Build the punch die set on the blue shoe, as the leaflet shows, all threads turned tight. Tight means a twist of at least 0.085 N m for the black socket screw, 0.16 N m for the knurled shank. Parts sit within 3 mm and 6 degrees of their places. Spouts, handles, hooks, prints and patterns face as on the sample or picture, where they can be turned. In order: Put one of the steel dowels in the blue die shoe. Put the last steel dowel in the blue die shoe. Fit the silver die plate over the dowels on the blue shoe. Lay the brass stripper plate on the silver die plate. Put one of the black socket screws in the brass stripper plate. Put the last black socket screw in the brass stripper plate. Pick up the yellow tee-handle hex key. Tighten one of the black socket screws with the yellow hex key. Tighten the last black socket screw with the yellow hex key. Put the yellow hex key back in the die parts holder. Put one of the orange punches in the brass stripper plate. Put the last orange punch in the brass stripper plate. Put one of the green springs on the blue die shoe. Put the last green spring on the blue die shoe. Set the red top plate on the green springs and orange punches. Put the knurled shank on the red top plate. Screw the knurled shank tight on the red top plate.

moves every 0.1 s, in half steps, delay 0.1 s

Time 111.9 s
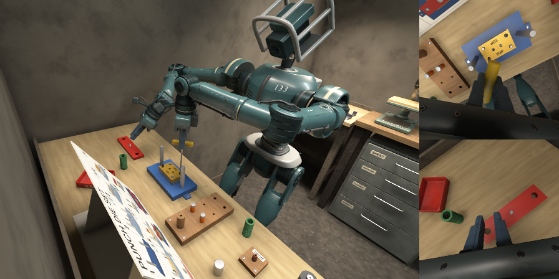C531 R432634453441579484474500597018e468579536 L489612413500600500517500599016e552561371

L502502499498606501500
L502502499498606501500
L499502498500606500500
L499502498499606498500
L499502498499606498500
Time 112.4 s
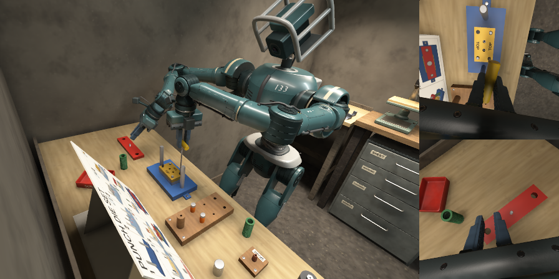C531 R432634453441579484474500597018e468579536 L489612413499600500591500541016e553563371

L500502500498608501500
L500502500498606501500
L499502498500606500500
L497502499499606498500
L498502501497606499500
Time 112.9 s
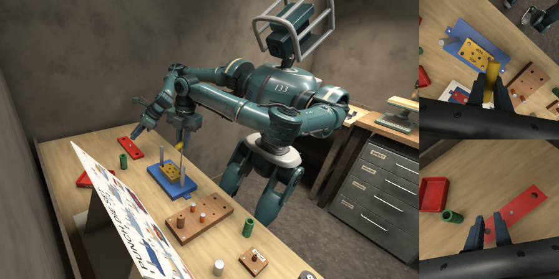C531 R432634453441579484474500597018e468579536 L489612412499600501585501447016e553564371

L500502500498608501500
L500502500500608500500
L500502500500608500500
L500502500498602501500
L500502500498566501500
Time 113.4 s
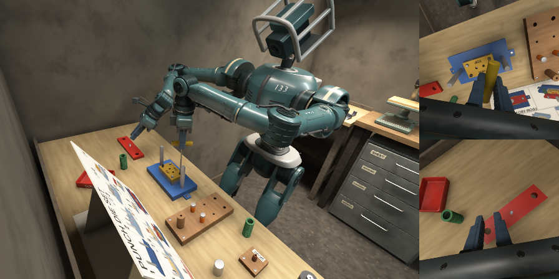C531 R432634453441579484474500597018e468579536 L489612412500600501505501400016e552564371

L500502500500528500500
L500502500500510500500
hold
L500500500500502500500
L500500500499494498500
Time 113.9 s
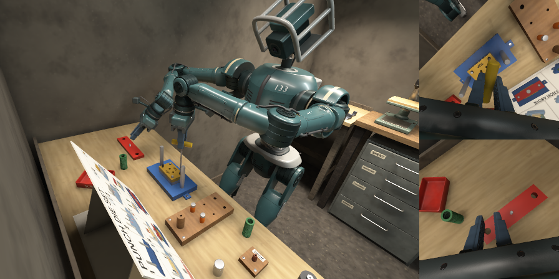C531 R432634453441579484474500597018e468579536 L489612413500600501477501403016e552564371

L498496501499484498500
L498486501
L498474501500494500500
L496470502501496502500
L491472504500494500500
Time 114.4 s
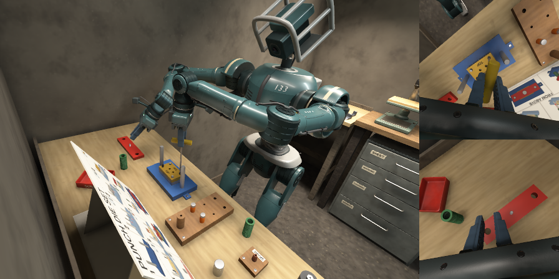C531 R432634453441579484474500597018e468579536 L488609413501600501485501401016e552563372

L478484509500488500500
L466496516500480500500
L453502522500474500500
L445500525501472502500
L448500526501472502500
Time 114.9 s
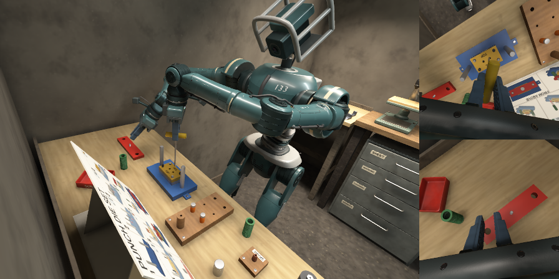C531 R432634453440579484474500597018e468579536 L481606416501600501499501400016e547560380

L454502521498474501500
L467508514498482501500
L480512508501482502500
L491510504501452502500
L498504501500416500500
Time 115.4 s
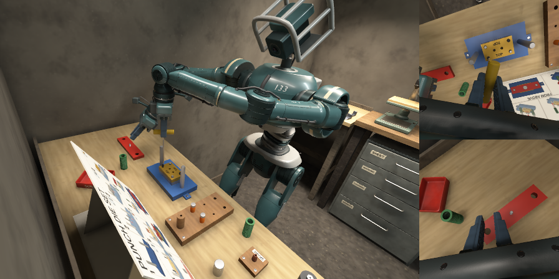C531 R432634453441579484474500597018e468579536 L471608421500600501520501402016e541561392

L500500500500400500500
L500500500500396500500
L500500500501394502500
L502500499501394502500
L502500499500396500500
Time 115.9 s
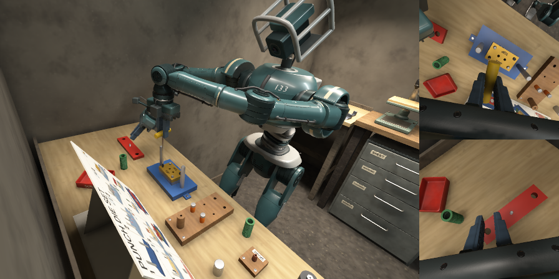C531 R432634453441579484474500597018e468579536 L471608421500600500588500453016e540560393

L502500499502396499500
L500500500502394499500
L500500500500394500500
L501500502500396500500
L503500501501396502500
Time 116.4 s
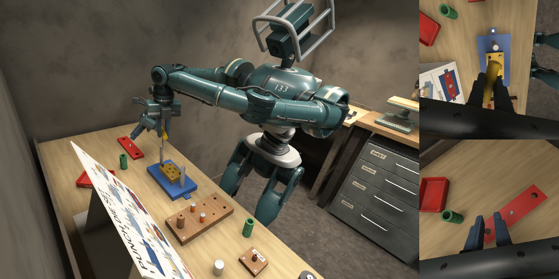C531 R432634453441579484474500597018e468579536 L471608421500600500589500546016e541560393

L502500499501394502500
L500500500500394500500
L498500501500394500500
L501500502500396500500
L501500502502396499500
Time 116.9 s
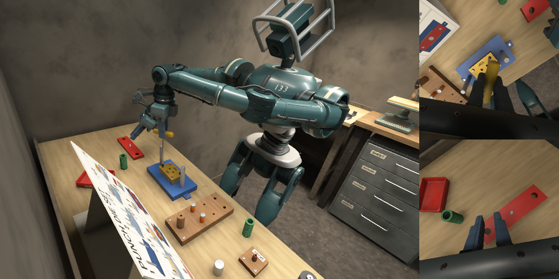C531 R432634453441579484474500597018e468579536 L471608421500600500512500599016e541559393

L500500500502394499500
L498500501500394500500
L498500501500396500500
L500500500500396500500e500506500
L500500500500394500500
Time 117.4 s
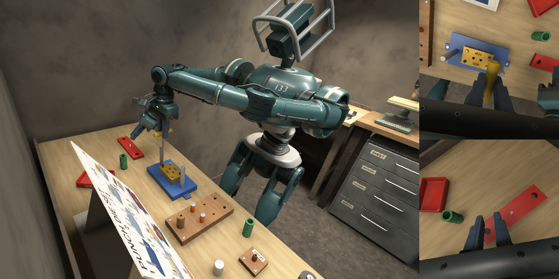C531 R432634453441579484474500597018e468579536 L471608421501600500425501567016e540559393

L500500500500394500500
L498500501500394500500
L498500501500394500500
L500500500500402500500
L500500500500438500500
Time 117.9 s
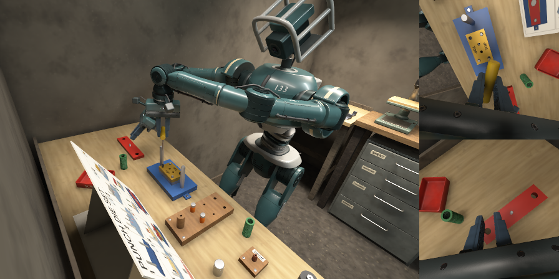C531 R432634453441579484474500597018e468579536 L471609421501600500403501476016e540559394

hold
hold
L500500500501500502500
hold
hold
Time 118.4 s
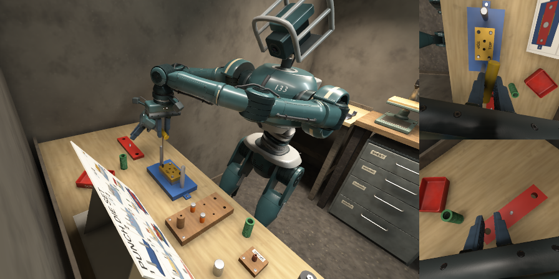C531 R432634453441579484474500597018e468579536 L471609421500600501413501450016e540559393

L500504500
L500508500
L500512500
L500514500
L500510500
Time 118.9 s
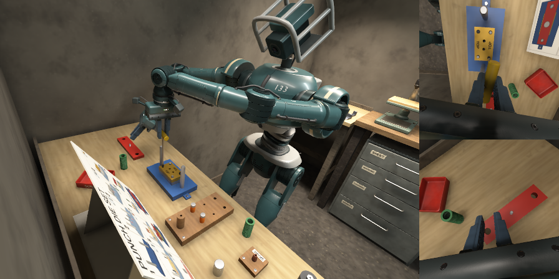C531 R432634453441579484474500597018e468579536 L471610421500600501413500450016e541560393

hold
hold
L500500500500542500500
L500500500500586500500
L501502502498606501500
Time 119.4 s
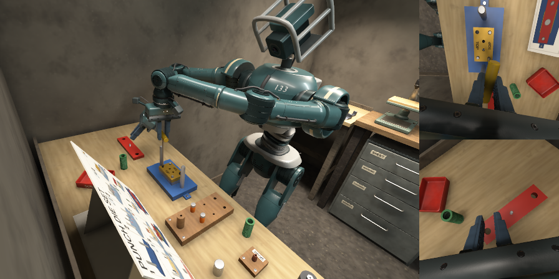C531 R432634453441579484474500597018e468579536 L471611421500600501408501460016e540560393

L503500501498606501500
L502502499498606501500
L502502499499606498500
L499502498497606499500
L499502498498606501500
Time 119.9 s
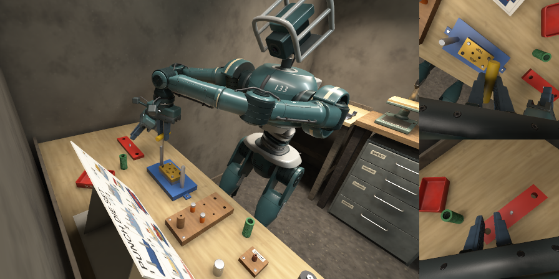C531 R432634453441579484474500597018e468579536 L471611421500600500421500562016e540561392

L501502497498606501500
L501502497498608501500
L499502498498608501500
L499502498498606501500
L499502498498606501500
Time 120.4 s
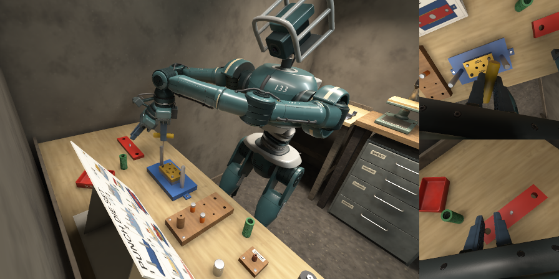C531 R432634453441579484474500597018e468579536 L471611421500600500508500600016e541561392

L499502498498606501500
L499502498498606501500
L497502499500606500500
L497502499500608500500
L497502499498606501500
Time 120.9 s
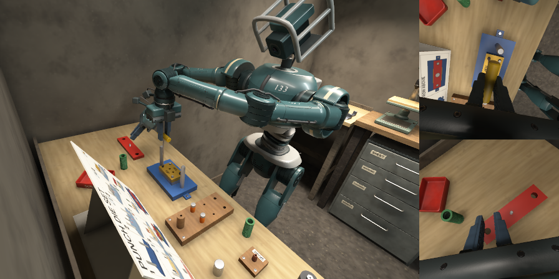C531 R432634453440579484474500597018e468579536 L471611421500600501582500557016e541562392

L497502499498606501500
L497502499500608500500
L497502499500608500500
L498502501501606502500
L498502501499606503500
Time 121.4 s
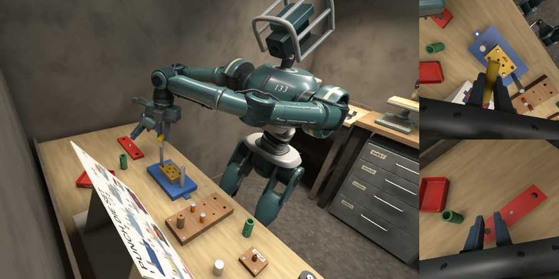C531 R432634453441579484474500597018e468579536 L471611421500600501593500463016e541562392

L498502501498608501500
L498502501500608500500
L498502501500606500500
L499502503500606500500
L501500502498598501500
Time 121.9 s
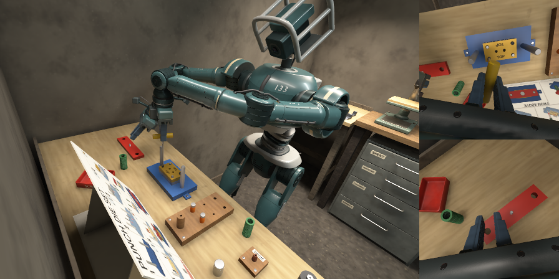C531 R432634453441579484474500597018e468579536 L471611421500600501521501402016e540562392

L500494500500554500500
L500488500500508500500
L500484500500490500500
L500486500500482500500
L500492500500450500500
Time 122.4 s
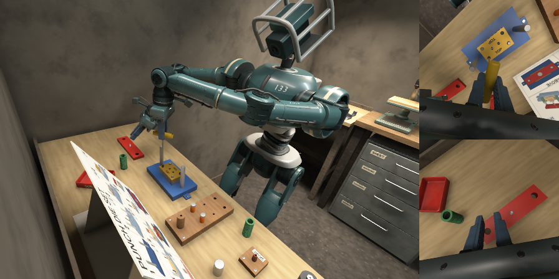C531 R432634453441579484474500597018e468579536 L471610421500600501482501402016e540561393

L500498500500414500500
L500500500502396499500
L502500499502392499500
L502500499500392500500
L502500499500392500500
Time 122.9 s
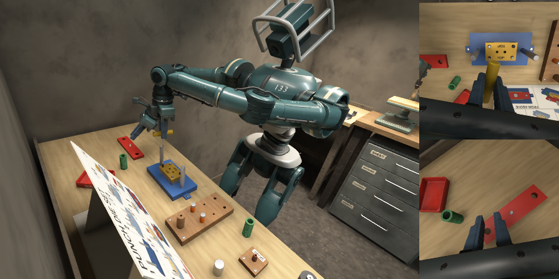C531 R432634453441579484474500597018e468579536 L471609421500600501553501415016e540561393

L500500500501392502500
L500500500501392502500
L500500500502390499500
L502500499502390499500
L500500500500392500500
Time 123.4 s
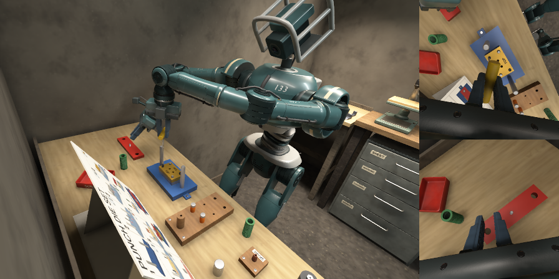C531 R432634453441579484474500597018e468579536 L471609421500600501600500498016e541560392

L500500500500392500500
L501500502500392500500
L501500502500392500500e502506499
L501500502501392502500
L500502500503392501500
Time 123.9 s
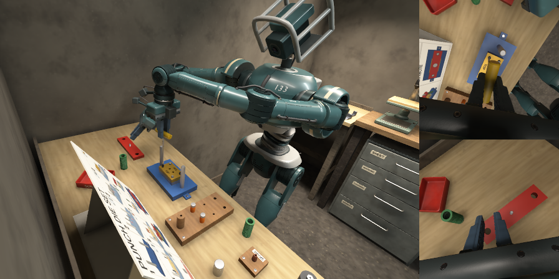C531 R432634453441579484474500597018e468579536 L471609421500600500556500583016e541560392

L500500500502390499500
L500500500502390499500
L498500501500392500500
L500500500500392500500
L501500502500392500500
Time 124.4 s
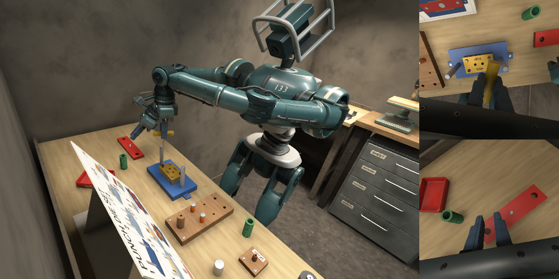C531 R432634453441579484474500597018e468579536 L471609421500600500460500592016e541560392

L500500500500390500500
L498500501502390499500
L498500501502392499500
L498500501500392500500
L500500500500398500500
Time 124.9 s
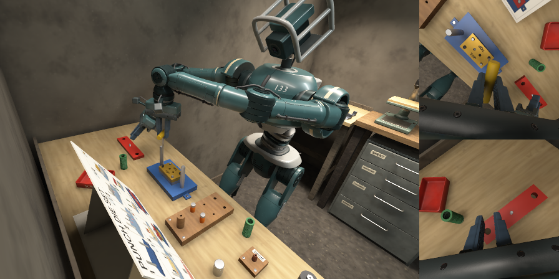C531 R432634453441579484474500597018e468579536 L471609421500600500400500506016e540559393

L500500500500436500500
L500500500500476500500
hold
hold
L500502500
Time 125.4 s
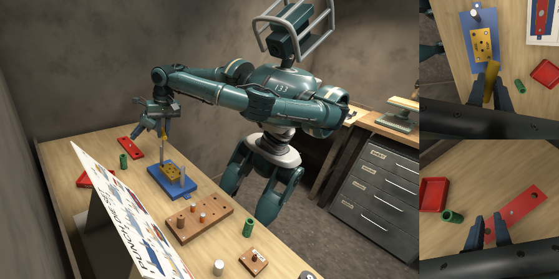C531 R432634453441579484474500597018e468579536 L471609421500600500406500467016e540559393

L500506500
L500512500
L500514500
hold
hold
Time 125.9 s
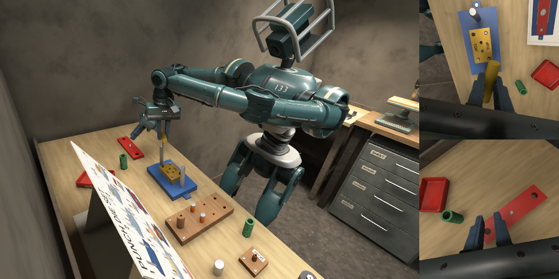C531 R432634453441579484474500597018e468579536 L471611421500600500406500467016e540560393

hold
L500502500500546500500
L500502500500590500500
L500502500500608500500
L500502500500610500500
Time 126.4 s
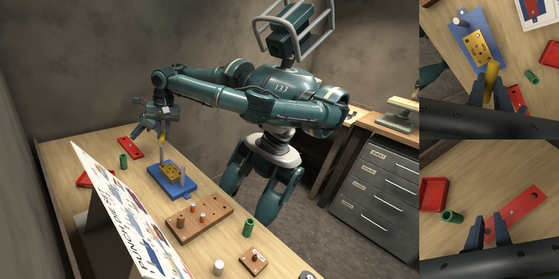C531 R432634453440579484474500597018e468579536 L471611421500600500400500509016e540560393

L500502500500612500500
L500502500500612500500
L500502500498612501500
L500502500498610501500
L499502498500610500500
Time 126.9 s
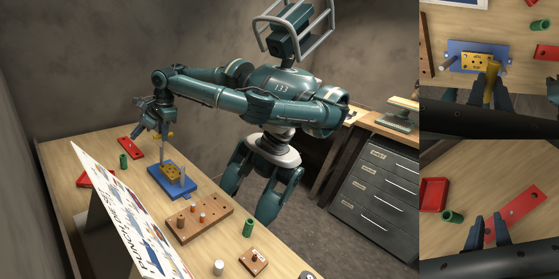C531 R432634453440579484474500597018e468579536 L471611422501600500465500594016e540561393

L499502498500612500500
L499502498498612501500
L499502498498612501500
L499502498500610500500
L499502498500610500500
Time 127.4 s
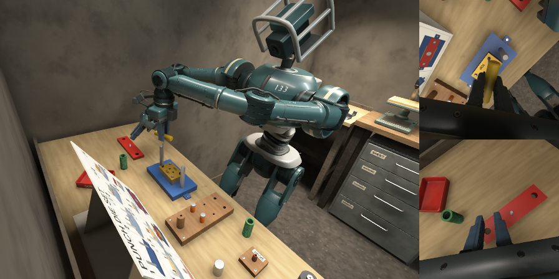C531 R432634453441579484474500597018e468579536 L471612421500600500554500584016e540561392

L499502498500612500500
L497502499500612500500
L497502499500610500500
L498502501500610500500
L498502501500612500500
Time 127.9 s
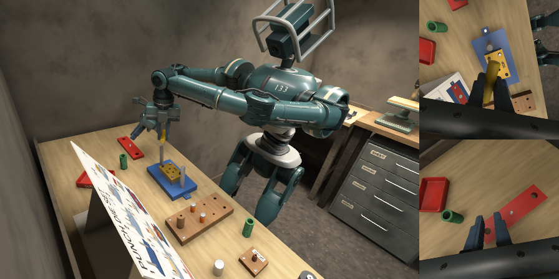C531 R432634453441579484474500597018e468579536 L471612421501600500600499499016e540562392

L498502501500612500500
L498502501501610502500
L498502501501610502500
L498502501500612500500
L498502501500612500500
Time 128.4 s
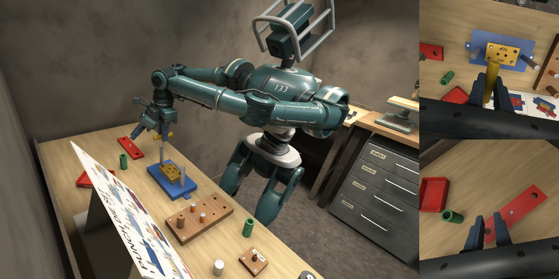C531 R432634453440579484474500597018e468579536 L471612421500600501551500414016e540562392

L499502503500612500500
L499500503500602500500
L499494503500558500500
L500488500500510500500
L500484500501488502500
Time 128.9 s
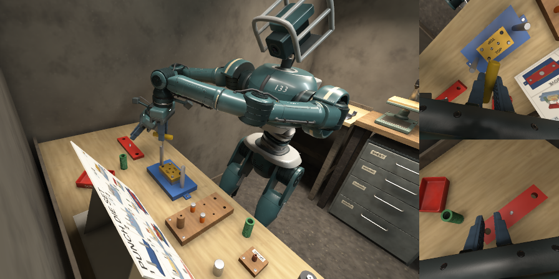C531 R432634453441579484474500597018e468579536 L470611421501600500477500403016e540562393

L500486500501482502500
L499492498500450500500
L499498498502414499500
L502500499502396499500
L502500499500392500500
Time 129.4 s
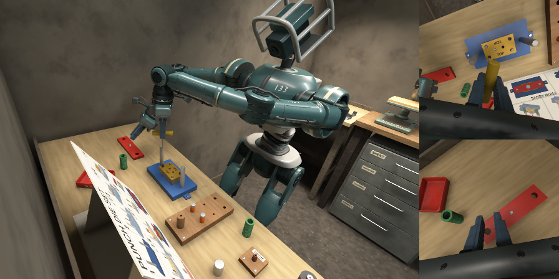C531 R432634453441579484474500597018e468579536 L470609421500600501534501406016e540561393

L502500499500390500500
L500500500500392500500
L500500500500392500500
L500500500501390502500
L500500500501390502500
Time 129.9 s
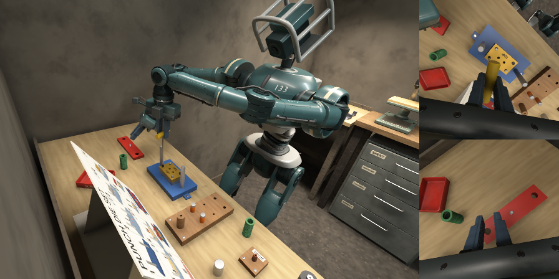C531 R432634453441579484474500597018e468579536 L471609421500600500595500468016e540560393

L502500499502392499500
L501502502502392499500
L501502502500392500500
L501500502500392500500
L500498500501392502500
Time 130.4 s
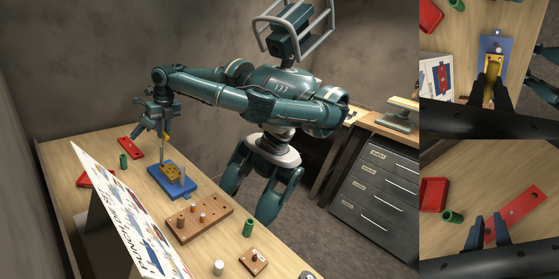C531 R432634453441579484474500597018e468579536 L471609421500600500578500563016e541560393

L500500500501392502500
L500500500500390500500e497504503
L500500500500390500500
L501500502500392500500
L500500500500392500500
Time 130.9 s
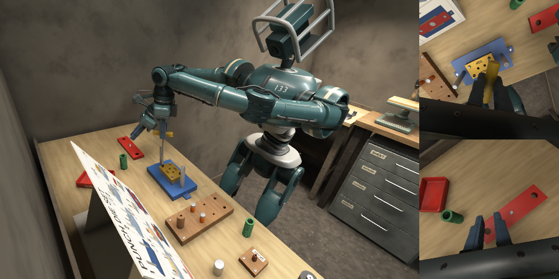C531 R432634453441579484474500597018e468579536 L471609421500600500489500599016e541560393

L500500500502392499500
L498500501500392500500
L498500501500392500500
L499500503500392500500
L500500500501390502500
